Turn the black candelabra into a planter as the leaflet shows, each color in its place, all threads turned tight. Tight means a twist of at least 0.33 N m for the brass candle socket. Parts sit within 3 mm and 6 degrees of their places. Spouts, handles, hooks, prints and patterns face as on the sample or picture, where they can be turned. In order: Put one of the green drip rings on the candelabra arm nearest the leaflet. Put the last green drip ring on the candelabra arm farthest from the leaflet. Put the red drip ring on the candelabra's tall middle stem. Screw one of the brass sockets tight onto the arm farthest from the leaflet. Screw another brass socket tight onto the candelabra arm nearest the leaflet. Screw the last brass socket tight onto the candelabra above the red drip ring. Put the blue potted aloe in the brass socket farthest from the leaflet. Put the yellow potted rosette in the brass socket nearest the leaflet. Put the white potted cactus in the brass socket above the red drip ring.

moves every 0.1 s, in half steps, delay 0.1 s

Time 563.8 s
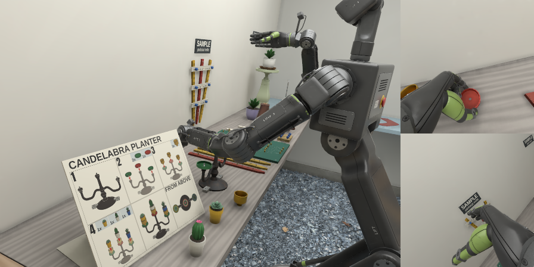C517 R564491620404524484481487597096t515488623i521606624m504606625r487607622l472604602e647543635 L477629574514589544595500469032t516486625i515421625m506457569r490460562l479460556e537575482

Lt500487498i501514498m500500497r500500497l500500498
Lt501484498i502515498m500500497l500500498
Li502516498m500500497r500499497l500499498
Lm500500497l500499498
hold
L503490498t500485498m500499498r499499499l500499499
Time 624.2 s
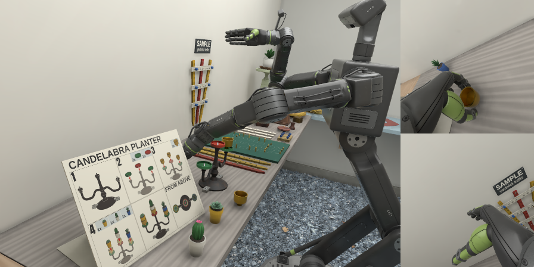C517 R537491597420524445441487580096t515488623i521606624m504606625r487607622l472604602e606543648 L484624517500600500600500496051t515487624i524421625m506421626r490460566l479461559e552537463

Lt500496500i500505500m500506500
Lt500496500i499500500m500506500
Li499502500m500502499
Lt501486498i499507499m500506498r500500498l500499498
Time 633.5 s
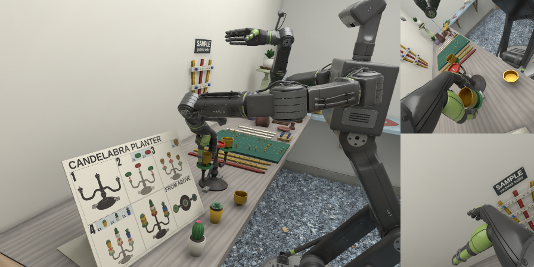C517 R537491597420524445441487580096t515488623i521606624m504606625r487607622l472604602e606543648 L512595502499600500455499411053t516487624i524419626m506419626r490459557l479460552e558531444

L501498504500398500500t499500500r500500503l500501505e550480432
L503498504502408500500m500502500r500500502e536470453
L501496504502418502500r500500502l501500504
L501496504500430502500r500500502l501500502
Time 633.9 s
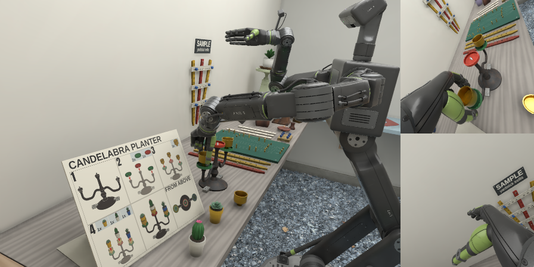C517 R537490597420524445441487580096t515488623i521606624m504606625r487607622l472604602e606543648 L511595502500600499524499403056t515489624i524418626m506418625r490460562l478461558e568526431

L503498504500440500500r500500502
L502498502500442500500r500500502
L500498500500442500500r500500502e502478500
L500498500500440500500
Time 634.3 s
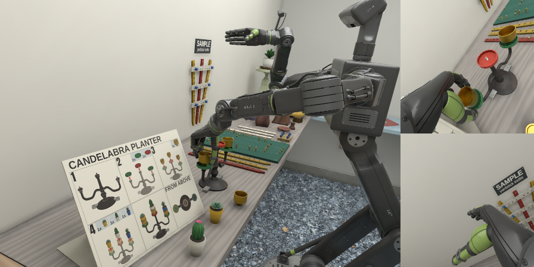C517 R537491597420524445441487580096t515488623i521606624m504606625r487607622l472604602e606543648 L511595503500600500564500423055t515488624i524418626m506418625r490460565l479461559e571522427

L500496500500440502500
L500496500500440502500
L500496500500430500500
L500498500498412500500
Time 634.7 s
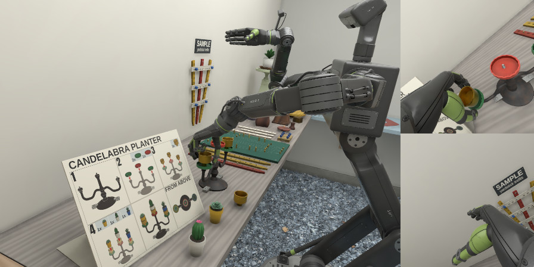C517 R537491597420524445441487580096t515488623i521606624m504606625r487607622l472604602e606543647 L511595503500600500591500458055t515488624i524418626m506418625r490460566l479461559e571521428

L500498500498398502500e453510556
L500496500500392502500
L500496500500388502500e444510582
L504498499498386500500
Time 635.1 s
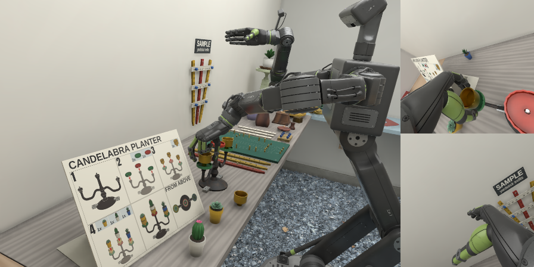C517 R537491597420524445441487580096t515488623i521606624m504606625r487607622l472604602e606543648 L511595503499600501595500531055t515488624i524418626m506418625r490460566l479461559e562523437

L504496499498394498500t500495500i500505500m500505500
L506498499500412498500t500499500e470516567
L506500499500436498500i500505500m500505500
L502498500498468500500t501501500i500505500m500505500
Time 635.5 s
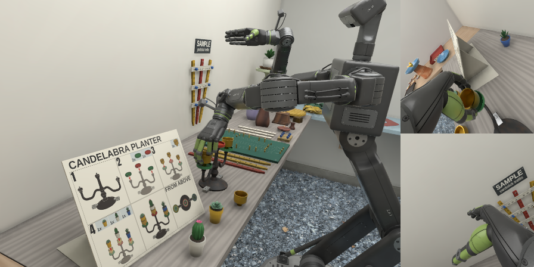C517 R537491598420524445441487580096t515488623i521606624m504606625r487607622l472604602e606543648 L511595502499600501552500586050t514487624i523422626m506422625r490460566l479461559e554527453

L502498500i500505500m500505500
Li500506500m500505500
Li500506500m500505500
Li500506500m500505500
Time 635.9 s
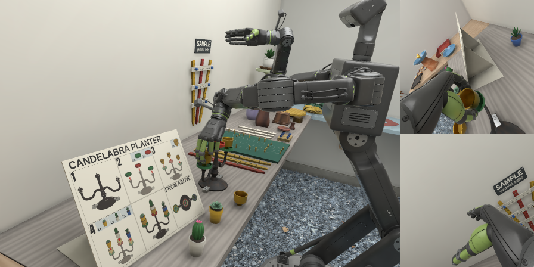C517 R537491597420524445441487580096t515488623i521606624m504606625r487607622l472604602e606543648 L511595502499600500545501590045t515488624i523428626m506428625r490460566l479461559e553528456

L502498500500512500500i500501500m500505500
L500498502502544500500t500491500i500504499m500502499
L500498502502578500500t501481498i499508498m500506498r500500497l500500498
L500498502500600500500t501475496i499512497m500508497e532476431
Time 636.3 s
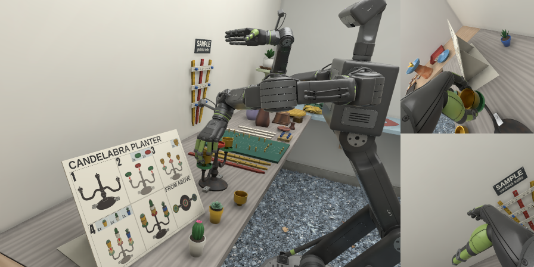C517 R537491597420524445441487580096t515488623i521606624m504606625r487607622l472604602e606543648 L511595502499600500563500578041t515487624i524430626m506431625r490460566l479461559e554527453

L502498502500608500500t501481497i499510497m500507497r500500497l501500497
L502498502500610500500t501480497i499512497m500509497r500500497l501499497
L502500502500610500500t501478496i498513497m499510497e551486427
L504500501500602500500t501476495i498515496m499512496r500500497l500500498
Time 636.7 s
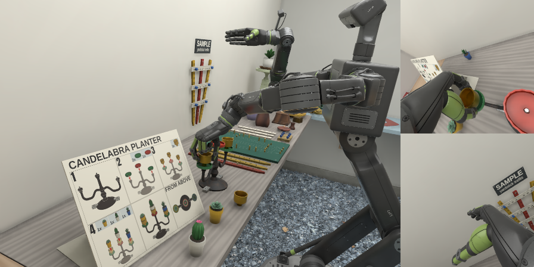C517 R537491597420524445441487580096t515488623i521606624m504606625r487607622l472604602e606543648 L510595503499600500600501509039t516485624i524430625m507431625r490460562l479461556e562524437

Re500500498 L506500501502592498500r500500497l500500498e535482461
L506500501502580498500l500500498
L508500500502566498500r500499497l500499498
L508500499500556498500e502486500
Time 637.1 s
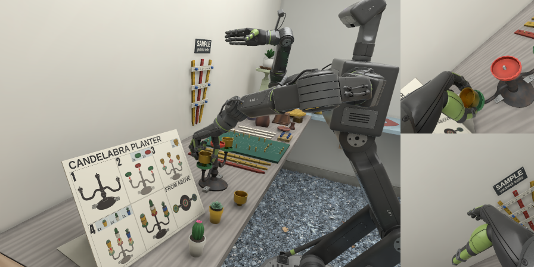C517 R537491597420524445441487580096t515488623i521606624m504606625r487607622l472604602e606543648 L511595503499600500585501447039t516484624i524429626m506430625r490460559l479460553e570520428

L508500499500554498500e497486505
L508500499500554498500r499499499l500499499
L508500499500554498500e498520500
L508500499500554498500e494536503
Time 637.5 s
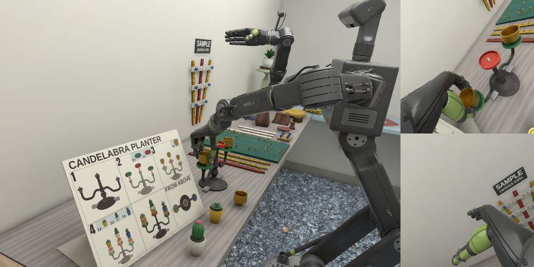C517 R537491598420524445441487580096t515488623i521606624m504606625r487607622l472604602e606543648 L510595503498600500558501418039t515483624i524429626m506430625r490458557l478459552e570518428

Re500502498 L509498496499554496500t501477495r500498499l500499499e493542507
L509498496499564496500e487550517
L507498495499582496500e474558535
L509498494500596498500
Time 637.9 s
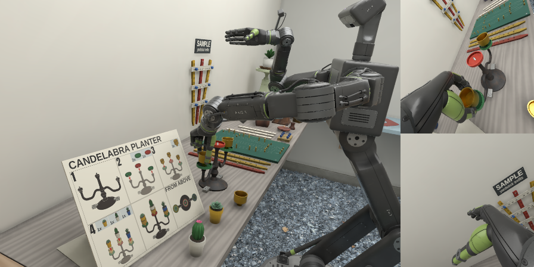C517 R537491598420524445441487580096t515488623i521606624m504606625r487607622l472604602e606543647 L511595503498600500517500401039t515483624i524428626m506429625r490457556l478458551e569526429

L509498494500606498500
L507496493499608496500
L507496493499600496500e444504594
L505496493500580498500
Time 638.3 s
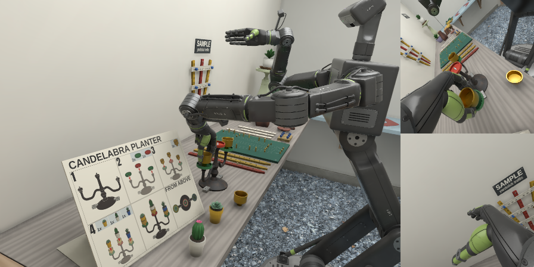C517 R537491598420524445441487580096t515488623i521606624m504606625r487607622l472604602e606543647 L511596503498600501444500417039t514483624i524428626m505429625r490457556l478458551e560534443

L505494493498544498500
hold
L505496493498502498500
hold
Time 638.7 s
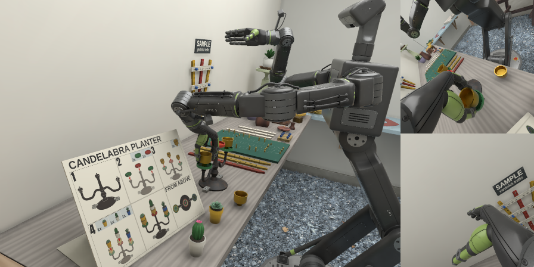C517 R537491598420524445441487580096t515488623i521606624m504606625r487607622l472604602e606543647 L511596503498600501423499436039t513483624i524429626m505429625r490457556l478458551e555533453

Lt503486498i498511498m500509497
L503496495498496498500t501497500i500503500m500502500
L503496495498492498500t500501500i500498500m500499500
L502496498500486498500t500503500i500496500m500496500
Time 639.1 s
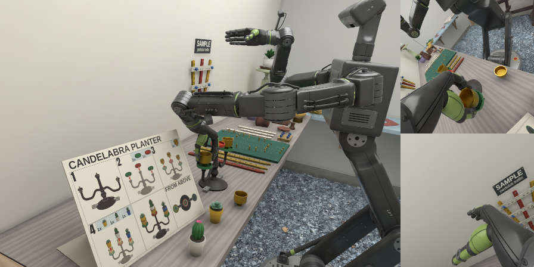C517 R537491598420524445441487580096t515488623i521606624m504606625r487607622l472604602e606543647 L511595503499600501424499435041t513484624i524428626m505428626r490457556l478458551e554533453

L502496500500472498500t501506500i500492500m500492500r500501501l500500501
L502498502500450498500t502508500i500490499m500490499r500502504l501502503
L504498501500428498500t502503500i500493499m501492499r500501503l501503504
L504498499500408500500t501500500i500497500m501497500r500502506l500501503e544488422
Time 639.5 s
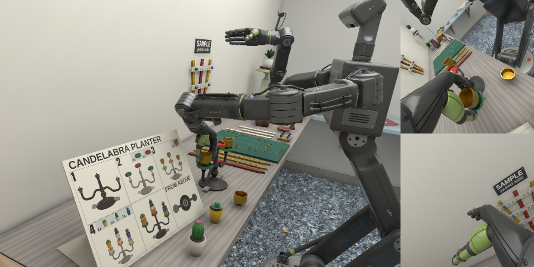C517 R537491597420524445441487580096t515488623i521606624m504606625r487607622l472604602e606543647 L511595503499600500445500417056t514490624i524419626m505419625r490458558l478459553e557534448

L502498500500398500500t501498500r500501504l500501502
L502498502500402500500i500501500m500501500r500500504l500500502
L502498502500408500500t500499500r500500503e538476452
L500498502500418500500l500500502
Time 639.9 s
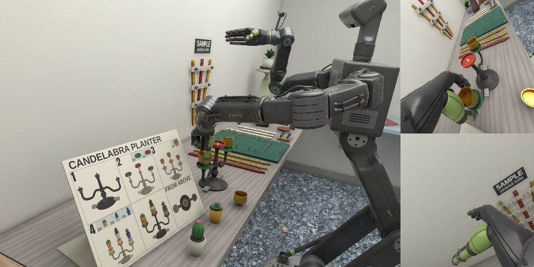C517 R537490597420524445441487580096t515488623i521606624m504606625r487607622l472604602e606543647 L511596503500600499512499401056t515489624i524418626m506418625r490459563l478460556e567531432

L500498502500430500500r500500502
L502500502500436500500r500500502l500500502
L500498502500438502500e505478493
L500498500500436502500r500501501
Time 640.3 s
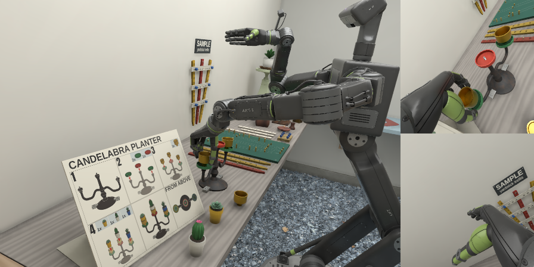C517 R537491597420524445441487580096t515488623i521606624m504606625r487607622l472604602e606543647 L511596503500600500559500420055t515489624i524418625m506418625r490459566l478460558e572526427

L500496500500436500500l501500501
L500498500500434500500
L500496500500426502500
L500496498498412502500
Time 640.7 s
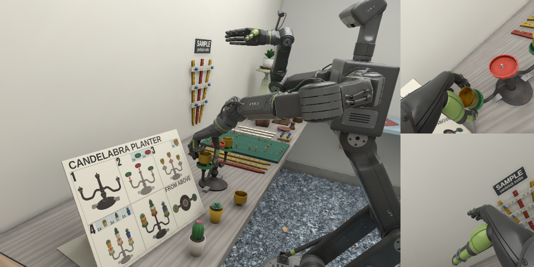C517 R537491597420524445441487580096t515488623i521606624m504606625r487607622l472604602e606543647 L511596503500600500590500456055t515489624i524418625m506418625r490460566l479461559e571525427

L500496500498402502500e457516551
L500496500500394502500
L502498500500388500500e444514580
L502498500498386500500
